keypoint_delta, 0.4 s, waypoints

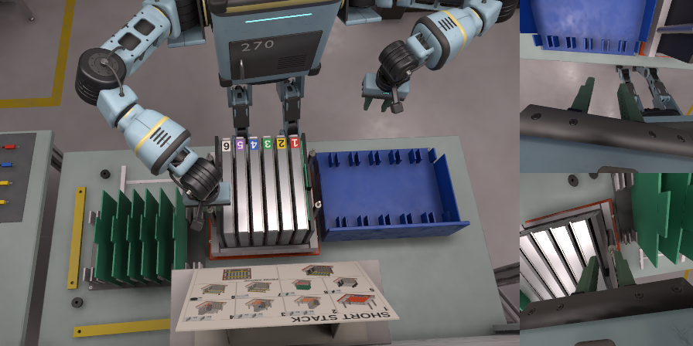R -119 1053 321, 1 100 0, -100 1 -6, 26. L 336 1019 607, 0 100 0, -99 0 11, 39. Base. Camera 2119, 1 93 37, 100 -1 0

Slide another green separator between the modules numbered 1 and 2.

R396510459500500499500500499 L500500500 B500500500
